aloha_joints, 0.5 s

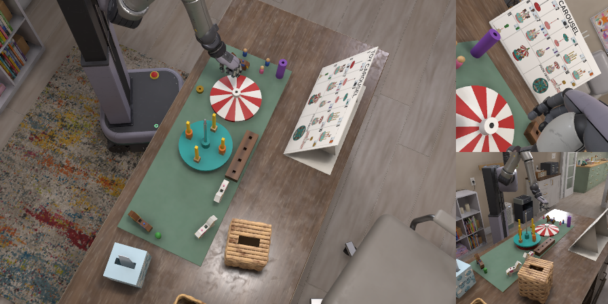R joints 150 8 -13 136 28 26 -21, 406 -275 185, -5 -10 -99, 90 -44 0, 27, tips 13 12 105, 12 67 105, 5 37 62, -8 34 55. Torso joints 817. Base. Camera 271 -1137 1671, 6 35 -93, 100 -8 4
[2.611, 0.138, -0.219, 2.379, 0.496, 0.460, -0.365, 0.34, 0.013, 0.012, 0.105, 0.012, 0.067, 0.105, 0.005, 0.037, 0.062, -0.008, 0.034, 0.055, 0.817, 0.000, 0.000, 0.000]

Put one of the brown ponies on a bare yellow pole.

[2.534, 0.145, -0.043, 2.406, 0.062, 0.583, -0.643, 0.34, 0.013, 0.012, 0.105, 0.012, 0.067, 0.105, 0.005, 0.037, 0.062, -0.008, 0.034, 0.055, 0.818, 0.000, 0.000, 0.000]
